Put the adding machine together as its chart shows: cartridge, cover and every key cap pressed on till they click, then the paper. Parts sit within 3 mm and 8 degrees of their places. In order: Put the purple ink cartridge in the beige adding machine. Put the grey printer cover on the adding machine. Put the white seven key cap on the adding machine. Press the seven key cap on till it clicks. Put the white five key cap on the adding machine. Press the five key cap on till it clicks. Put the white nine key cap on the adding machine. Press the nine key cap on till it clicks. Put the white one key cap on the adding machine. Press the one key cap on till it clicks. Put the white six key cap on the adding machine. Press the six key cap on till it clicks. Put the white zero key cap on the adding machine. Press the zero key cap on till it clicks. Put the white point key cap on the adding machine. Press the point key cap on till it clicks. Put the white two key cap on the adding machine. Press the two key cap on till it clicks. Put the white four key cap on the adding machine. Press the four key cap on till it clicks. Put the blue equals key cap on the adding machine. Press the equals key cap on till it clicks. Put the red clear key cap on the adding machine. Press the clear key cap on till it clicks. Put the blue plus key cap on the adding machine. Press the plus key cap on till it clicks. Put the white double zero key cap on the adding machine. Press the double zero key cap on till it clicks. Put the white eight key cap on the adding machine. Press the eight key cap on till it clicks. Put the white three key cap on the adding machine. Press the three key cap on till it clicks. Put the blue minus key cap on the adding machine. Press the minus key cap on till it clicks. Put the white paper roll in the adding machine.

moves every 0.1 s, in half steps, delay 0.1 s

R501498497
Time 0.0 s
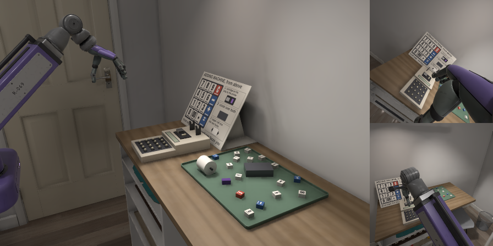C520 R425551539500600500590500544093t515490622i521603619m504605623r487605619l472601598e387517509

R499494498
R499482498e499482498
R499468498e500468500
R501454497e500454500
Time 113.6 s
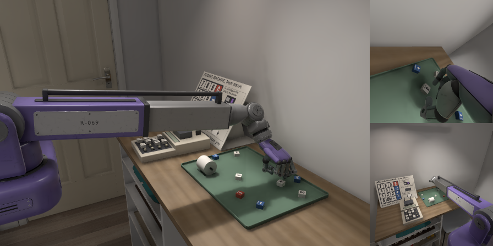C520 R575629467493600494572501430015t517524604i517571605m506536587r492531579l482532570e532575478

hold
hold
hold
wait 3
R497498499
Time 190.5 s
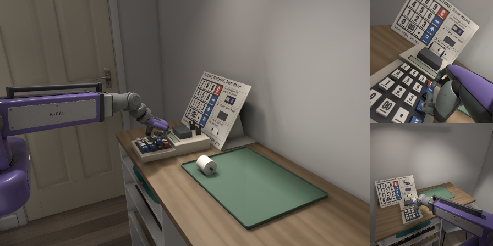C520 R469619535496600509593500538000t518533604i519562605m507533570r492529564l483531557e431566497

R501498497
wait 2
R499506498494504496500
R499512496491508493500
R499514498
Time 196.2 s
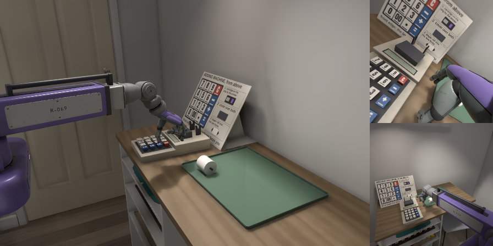C520 R491610514492600500591507540071t515504622i524589623m506591623r491531578l482532570e448557486

R600500423501496491500t500501500i500500501m500499500r500500499l501500500
R600502423501494491500m500499500r500500501
R594506425501494491500t500498500
R574518440499496492500
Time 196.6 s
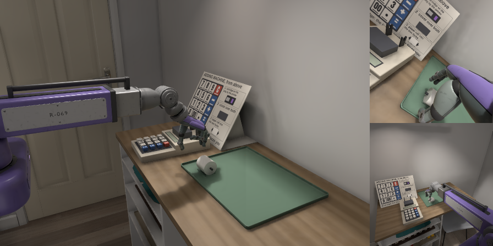C520 R509611500497600500590503544070t515505622i524590623m506590623r491531578l482532570e465559473

R549528459500498494500
R524522479
R507508491
hold
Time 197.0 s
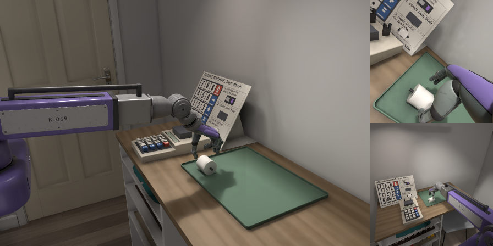C520 R516615495499600500590500544070t515505622i524590623m506590623r491531578l482532570e470562469

hold
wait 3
R498498501
hold
hold
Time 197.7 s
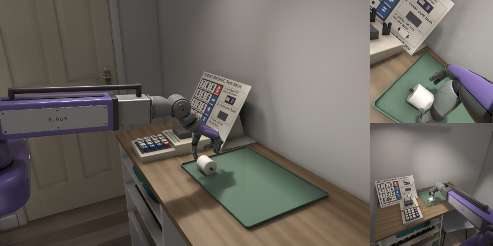C520 R516615495500600500590500544070t515505622i524590623m506590623r491531578l482532570e470563469

hold
R497514499t500504500i500498500m500496500
R499528498t500505500i500496500m500495500
R499534498t500505500i500495500m500495500
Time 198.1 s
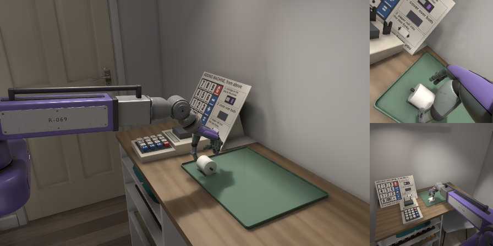C520 R516619495500600500590500544063t515509622i524587623m506586623r491531578l482532570e470565469

R499532498i500494500m500495500
R499534498t500502500i500494500m500495500
R499530498t500502500i500494500m500495500
R499518498t500502500i500494500m500495500
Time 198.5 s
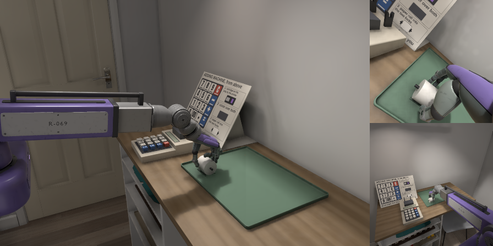C520 R516626495500600500590500544053t515512622i524580623m506580623r491531578l482532570e470571469

Rt500503500i500494500m500495500
Rt500499500i500495500m500495500
R499498498t500501500i500499500m501500500
Rt500508499i500498500m500498499r500500498
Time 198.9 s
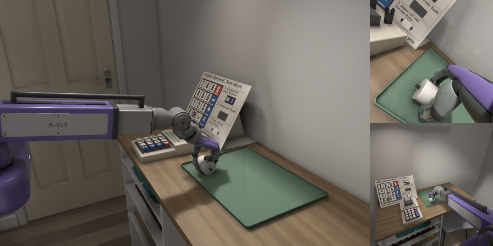C520 R516626495500600500590500544051t515512622i524577623m506578623r491531578l482532570e470572469

Rt500514498i499495500m500495499r500499496l501500497
Rt501517497i499492499m500492498l502499496
R499496498i499491499r500499496
R499486498t501516497i499489499m500490498r500499496l502499496
R499472503i499490499r500499496l501499496
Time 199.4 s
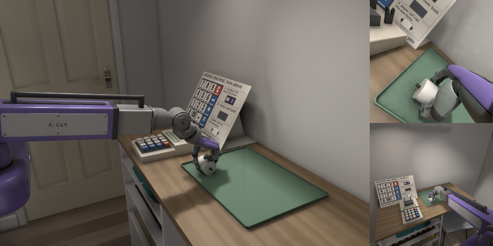C520 R516625495500600500590500544048t515514622i524577623m507577623r492530574l483531565e470571469

R496464520r500499496l501499496
R494458544499502503500r500499496l501500496
R492438579498502505500r500499496
R489418608496502506500m499491498r500499496
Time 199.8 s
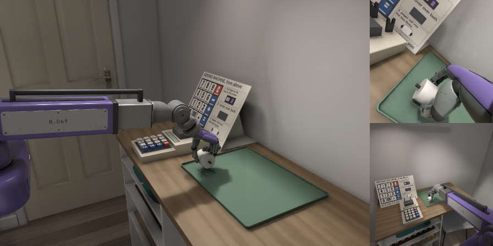C520 R515618502499600500590502544048t515513622i524577623m507577623r492529570l484530560e470563478

R488410623498504505500r500499496l500500498
R487412625498504507500
R487434625498504507500
R487458625498504507500r500500497l500501499
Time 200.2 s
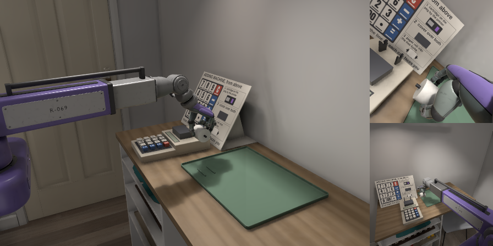C520 R512601527494600497591507541048t515513622i524577623m506577623r492528567l483530558e471548502

R487480625498504507500
R485490622498502507500
R488496610498502507500
R489500591499502504500
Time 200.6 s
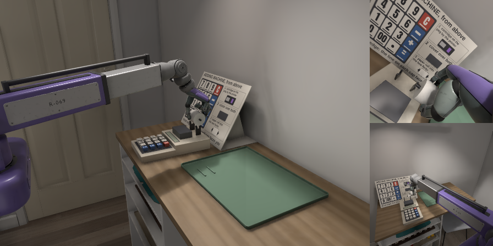C520 R509597556488599494591513538048t515513622i523577623m506577623r492528565l483531556e473545527

R493508553501502502500r500501498
R496516520
R498512501
R499504496
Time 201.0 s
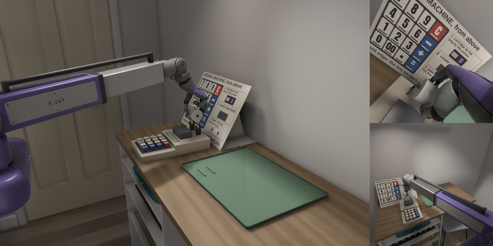C520 R508600564487599494592514537048t515513622i523577623m506577623r492529564l483531556e473547534

hold
R499498498
hold
R501506497
R502522499503500501500
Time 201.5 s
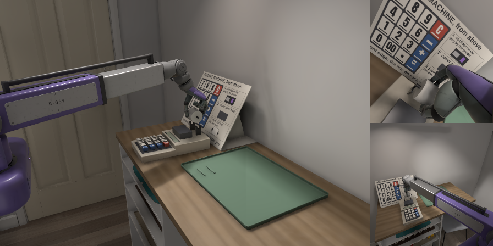C520 R508601564487599495592514537048t515513622i523577623m506577623r492529564l483531556e473548534

R504534499
R502536499
R499532498
R499526498
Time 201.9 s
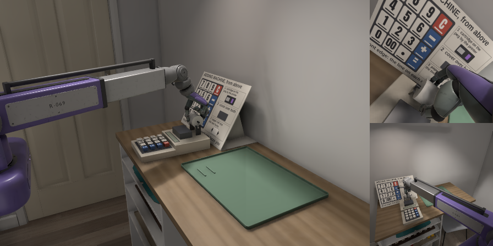C520 R509609564487599496592514538048t515513622i523577623m506577623r492529564l483531556e474554534

R499518496
R499514496
R499510498
hold
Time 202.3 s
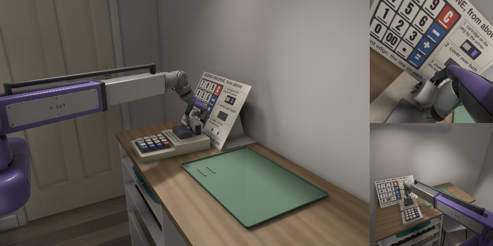C520 R509612564487599496592514538048t515513622i523577623m506577623r492529564l483531556e474558534

hold
R499498496t501513498i500493500m500494499
R497498497t500504500i500498500m500498500r500500499
R496498495t500499500i499500500m500501500r500500501
R494496496i499500500r499500500
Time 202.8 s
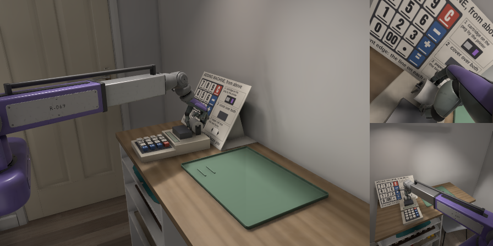C520 R508613564487599496592514538050t515512623i524578623m506578623r492529564l483531556e473558534

R497494497t500499500i500501500r500500499
R497490497t500499500m500500499r500500499
R499482496t500497500i500502500m500502500
R499470496t500494500i500507500m500507500r500500503l500499503
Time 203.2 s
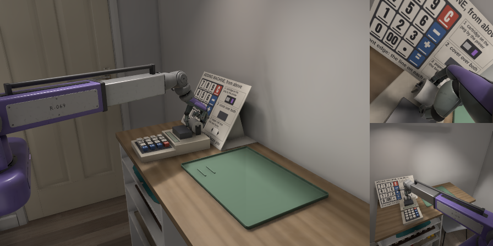C520 R508611564487599496592514538054t515511622i524581623m506581623r492529564l483531556e473556534

R499456498t500492500i500511500m500512500r500499505l500500505
R497444497t500495500m500508500r499502509l500501509
R490436495t500499500i500504500r499502507l500501506
R479434488r499501504l500500506
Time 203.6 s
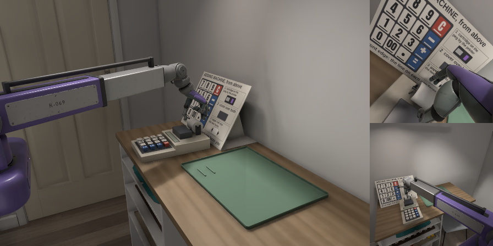C520 R507601564487599496592514538071t515504622i524591623m506590623r492530573l483531564e472548533

R459432480i500499500r500501503l500500505
R440436472r500501503
R422444466
R413452463r500501501l500501502
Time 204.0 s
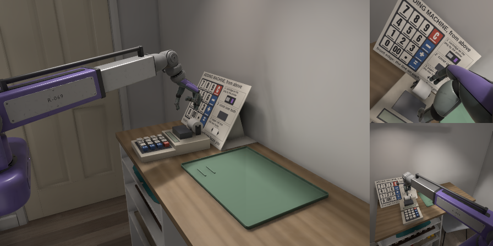C520 R494587558487599496592513537070t515505622i523590623m506590623r492531577l482531569e461537528

R413464463
R423476468
R443488475l500501501
R462494483l500501501
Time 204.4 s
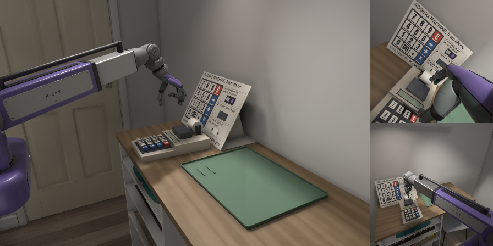C520 R480583553487599496592513538070t515505622i523590623m506590623r492532578l482532570e447533521

R482498490
hold
hold
hold
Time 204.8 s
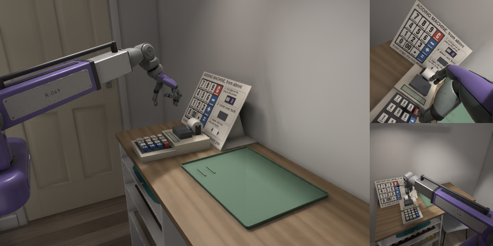C520 R478583552487599496592514538070t515505622i523590623m506590623r492532578l482532570e445533520

hold
hold
hold
hold
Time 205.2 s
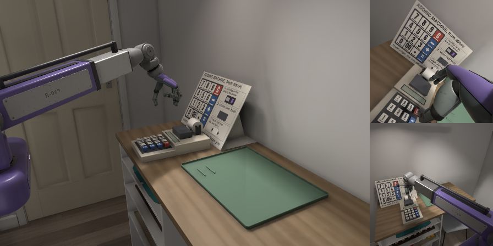C520 R478583552487599496592514538070t515505622i523590623m506590623r492532578l482532570e445533520

hold
hold
hold
